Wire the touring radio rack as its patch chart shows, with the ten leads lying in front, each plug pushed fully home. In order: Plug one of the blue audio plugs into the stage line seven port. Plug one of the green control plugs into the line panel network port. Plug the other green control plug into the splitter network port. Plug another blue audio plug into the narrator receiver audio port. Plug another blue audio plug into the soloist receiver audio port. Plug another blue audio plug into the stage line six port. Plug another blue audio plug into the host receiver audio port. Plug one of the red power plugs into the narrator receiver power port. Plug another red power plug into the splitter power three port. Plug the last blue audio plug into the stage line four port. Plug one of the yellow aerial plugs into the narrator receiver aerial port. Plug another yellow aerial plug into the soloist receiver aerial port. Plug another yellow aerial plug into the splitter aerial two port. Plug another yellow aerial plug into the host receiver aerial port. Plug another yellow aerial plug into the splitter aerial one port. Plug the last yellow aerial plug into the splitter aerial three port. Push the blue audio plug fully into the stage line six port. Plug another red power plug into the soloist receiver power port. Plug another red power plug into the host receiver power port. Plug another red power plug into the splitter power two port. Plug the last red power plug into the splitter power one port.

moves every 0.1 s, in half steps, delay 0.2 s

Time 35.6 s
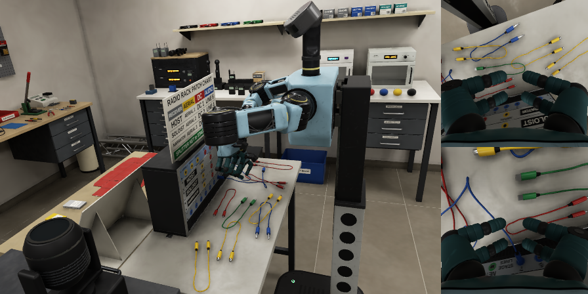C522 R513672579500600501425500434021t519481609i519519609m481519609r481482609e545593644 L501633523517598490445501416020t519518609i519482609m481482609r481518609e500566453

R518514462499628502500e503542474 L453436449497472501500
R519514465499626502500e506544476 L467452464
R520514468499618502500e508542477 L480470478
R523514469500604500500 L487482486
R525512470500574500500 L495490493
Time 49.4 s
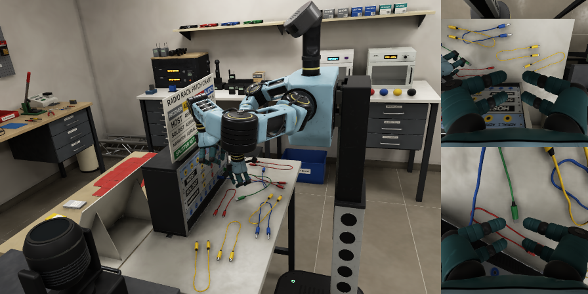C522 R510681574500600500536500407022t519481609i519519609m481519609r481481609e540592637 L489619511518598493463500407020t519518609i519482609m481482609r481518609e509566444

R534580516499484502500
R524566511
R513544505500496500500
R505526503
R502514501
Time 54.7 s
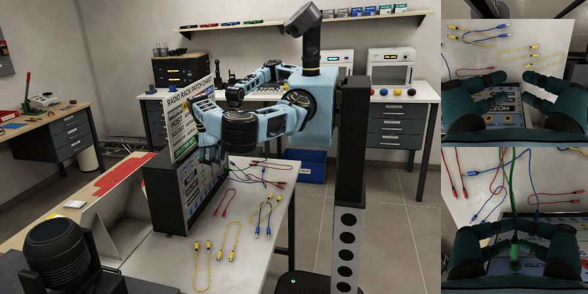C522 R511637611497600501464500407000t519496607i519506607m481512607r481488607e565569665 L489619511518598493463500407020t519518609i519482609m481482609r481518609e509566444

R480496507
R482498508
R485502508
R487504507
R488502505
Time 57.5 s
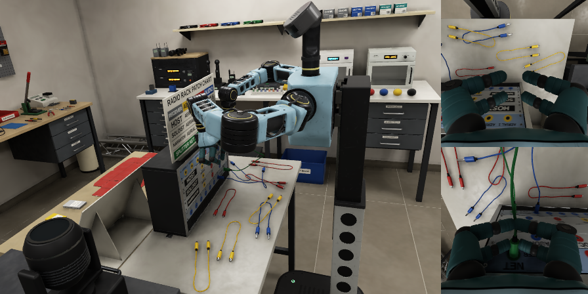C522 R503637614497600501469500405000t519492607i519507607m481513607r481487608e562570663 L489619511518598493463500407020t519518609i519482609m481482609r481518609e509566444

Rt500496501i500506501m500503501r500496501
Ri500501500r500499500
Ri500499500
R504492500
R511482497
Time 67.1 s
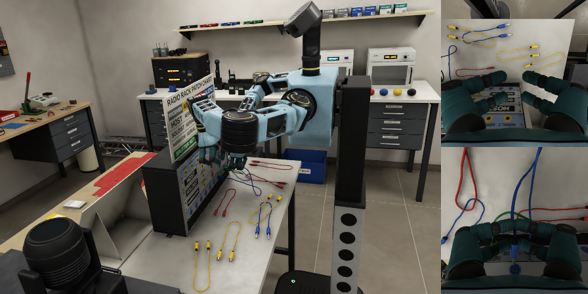C522 R510671598495600501464499407000t519495607i519506607m481512608r481488608e552583655 L489619511518598493463500407020t519518609i519482609m481482609r481518609e509566444

R481496510
R484500509
R485504508
R487504507
R490500506
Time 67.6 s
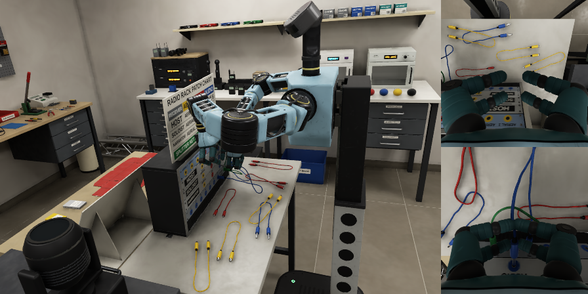C522 R506670599496600501468500405000t519495607i519506607m481512608r481488608e551583654 L489619511518598493463500407020t519518609i519482609m481482609r481518609e509566444

R490498506
R487498507
R483498507
R479498509
R475498512
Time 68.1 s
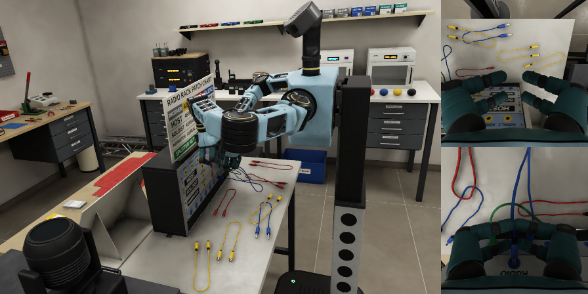C522 R503671600496600501468500405000t519495607i519506607m481512608r481488608e550584653 L489619511518598493463500407020t519518609i519482609m481482609r481518609e509566444

R472500514
R473500512
R472500514
R475502512
hold
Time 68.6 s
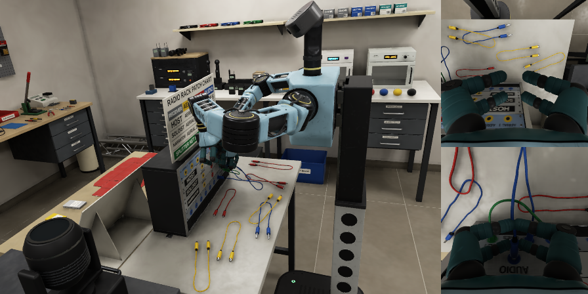C522 R500670602496600501468500405000t519495607i519506607m481512608r481488608e549584652 L490619511518598493463500407020t519518609i519482609m481482609r481518609e509566444

hold
R487500507500500500500
hold
hold
hold
R495500504
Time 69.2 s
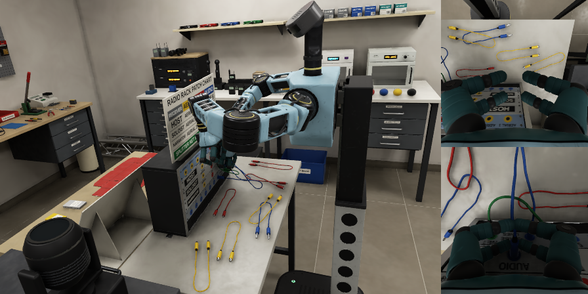C522 R499670602495600502468500405000t519495607i519506607m481512608r481488607e549584652 L490619511518598493463500407020t519518609i519482609m481482609r481518609e509566444

R504500502e496494498
R504500500
R507500499
hold
hold
hold
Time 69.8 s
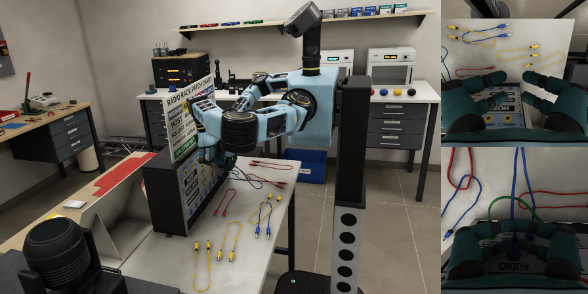C522 R499670602495600502468500405000t519495607i519506607m481512608r481488607e549583652 L489619511519598493463500407020t519518609i519482609m481482609r481518609e509566444

hold
Rt500509492i500486487m500483485r500516486
Rt500500498i500496495m500491493r500508494
Rt500490502i500508501m500502500r500498500
Rt500487502i500513502m500507501r500494501
Rt500487502i500513502m500507501r500493501
Rt500491502i500508502m500506501r500494502
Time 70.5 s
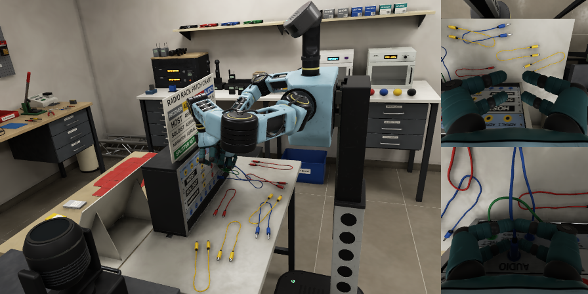C522 R499670602496600502468500405003t519490607i519509607m481513608r481486608e549583652 L489619511519598493463500407020t519518609i519482609m481482609r481518609e509566444

R502500501t500498501i500503501m500502501r500498501
hold
R503496499t500502500m500499500
R507486499
R514472496
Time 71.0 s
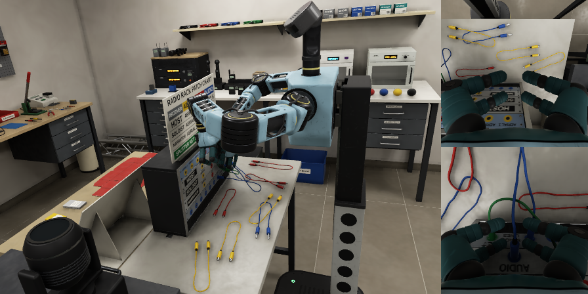C522 R499671602496600502468500405022t519481609i519519609m481519609r481481609e549583652 L489619511518598493463500407020t519518609i519482609m481482609r481518609e509566444

R523460495501500498500
R530446482500500496500
R533434464498500495500
R532418445498502495500
R528406431498506495500e478458481
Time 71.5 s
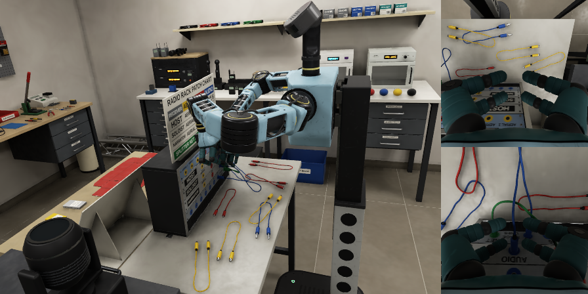C522 R503663600497600502468501405021t519481609i519519609m481519609r481481609e550579654 L489619511519598493463500407020t519518609i519482609m481482609r481518609e509566444

R527400437498510495500
R528404461497512496500
R535410499499514497500
R547418539498520499500
R557432579498526499500
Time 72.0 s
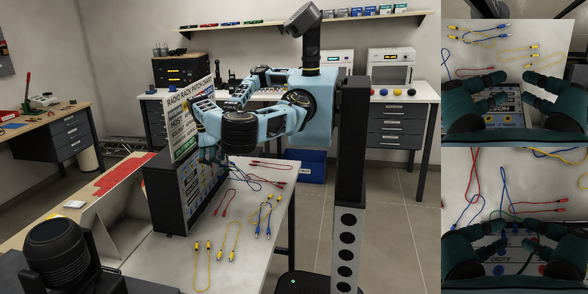C522 R509644588500600500462500407021t519481609i519519609m481518609r481481609e549570653 L489619511519598493463500407020t519518609i519482609m481482609r481518609e509566444

R564450612501532498500e607476576
R562474634501536498500e625490575
R553498645501538498500e636502567
R541522647499540497500
R526544649501542498500
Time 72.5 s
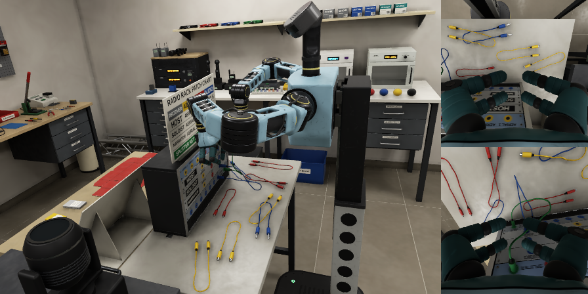C522 R520632608499600500444499417021t519481609i519519609m481518609r481481609e572566668 L489619511519598493463500407020t519518609i519482609m481482609r481518609e509566444

R512564645501542498500
R497580640503542499500
R484590630503540499500
R470600622503536499500
R457606613503534499500e464524494
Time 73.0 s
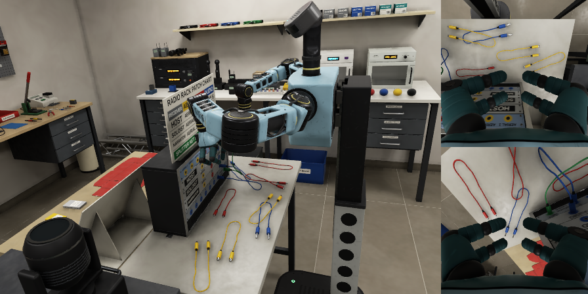C522 R523644638500600499422499437021t519481609i519519609m481518609r481481609e590573673 L489619511518598493463500407020t519518609i519482609m481482609r481518609e509566444

R446610603502530501500
R441606591504526502500
R441598579504518502500
R449582561
R460562544503506504500
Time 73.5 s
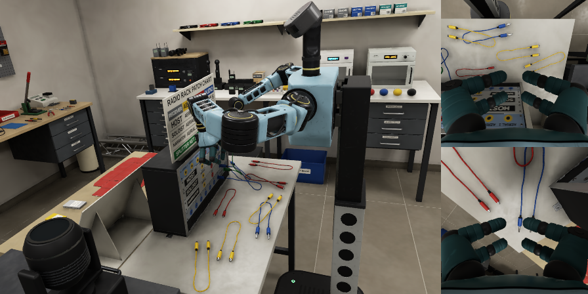C522 R512666661502600499410501457021t519481609i519519609m481518609r481481609e579579671 L489619511518598493463500407020t519518609i519482609m481482609r481518609e509566444

R473542529503502504500
R483526518
R490514510
hold
R499502502
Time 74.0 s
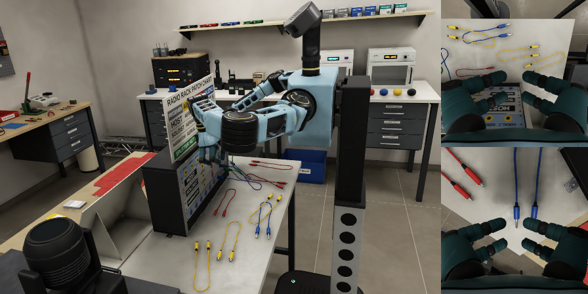C522 R505677669501600499409501460021t519481609i519519609m481518609r481481609e572585667 L489619511518598493463500407020t519518609i519482609m481482609r481518609e509566444

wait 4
R503500499
R504500500
hold
hold
hold
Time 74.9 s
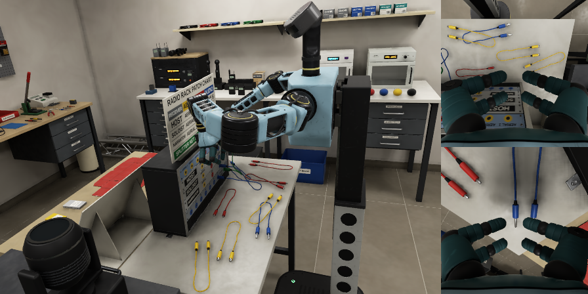C522 R505678669500600500409500460021t519481609i519519609m481518609r481481609e572585667 L489619511518598493463500407020t519518609i519482609m481482609r481518609e509566444

R506516489
R509538480
R515566465
R517582457e478534481
R516578463
R511562476
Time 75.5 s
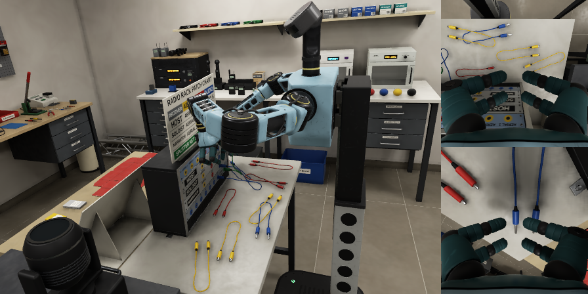C522 R506685665501600500409501460021t519481609i519519609m481518609r481481609e570589666 L489619511518598493463500407020t519518609i519482609m481482609r481518609e509566444

R506542489
R503526495
R503514499
R503510499
R503508499
